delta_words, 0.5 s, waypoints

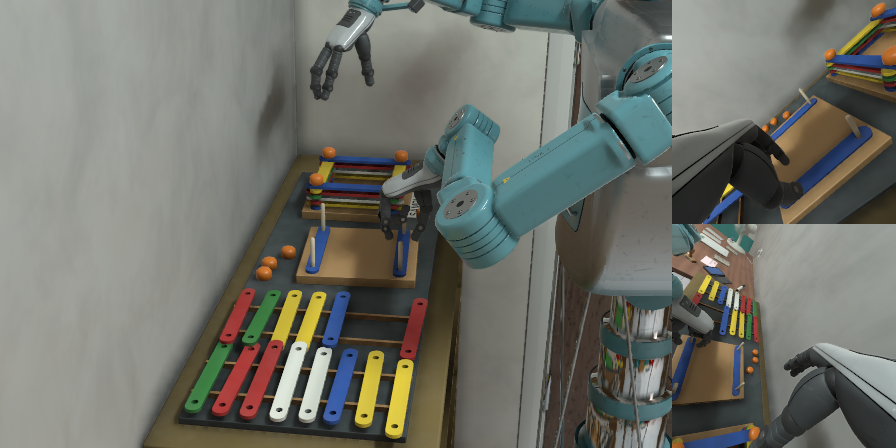R 15 552 1841, -1 100 0, -73 0 -68, 96, tips 15 -12 123, 21 106 124, 4 106 125. L 108 749 1634, -2 100 1, 99 2 -10, 16, tips 15 -25 124, 15 -69 126, 6 -43 69. Base. Camera 834, 0 41 91, 100 1 0

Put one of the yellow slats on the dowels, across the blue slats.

R right 1 up 1 tipaway 0 L left 10 up 10 near 120 tipaway 0 open 1t500500500i500501500m500500503 B500500500
